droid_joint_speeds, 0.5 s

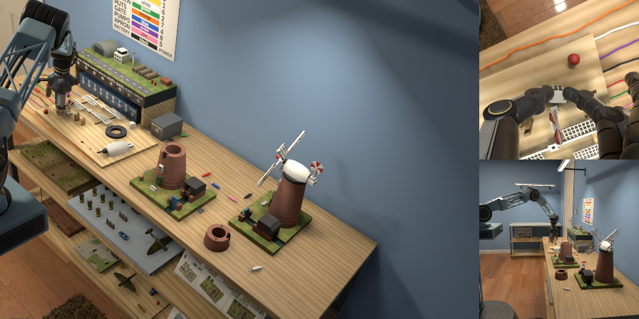R joints -34 66 16 64 -9 50 -17, 682 604 51, -6 12 -99, 46 88 8, 11, tips 0 -20 175, 30 102 173, 0 15 176, -30 100 174. Torso joints 578. Base. Camera -250 -865 1106, 70 41 -58, 60 -78 18

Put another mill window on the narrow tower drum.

[0.01, -0.06, 0.01, 0.00, 0.01, 0.07, 0.00, 1.00, 0.000, -0.002, 0.000, 0.000, -0.010, 0.006, 0.000, 0.002, 0.002, 0.000, -0.001, 0.003, 0.000, 0.000, 0.000, 0.000]
